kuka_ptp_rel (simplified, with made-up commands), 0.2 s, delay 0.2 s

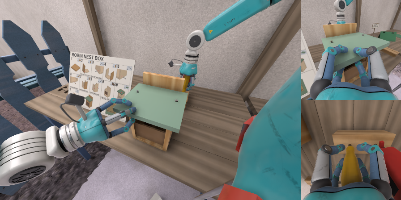R joints 50 86 -85 98 -92 52 -46, 369 -507 976, 1 0 -100, -34 -94 -1, 42, tips 0 -28 123, 28 0 123, 0 28 123, -28 0 123. L joints 65 15 -107 77 -127 -37 -32, 334 -155 1046, -11 -99 -1, -71 7 71, 17, tips 0 18 121, 19 0 122, 0 -13 123, -13 0 122. Torso joints 643. Base. Head -42 38. Camera 140 -58 1249, 59 -53 -62, -67 -74 0

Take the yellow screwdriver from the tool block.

R: PTP_REL {A1 0.69, A2 1.29, A3 0.51, A4 1.59, A5 0.34, A6 1.09, A7 0.37}
L: GRIP(2.1)
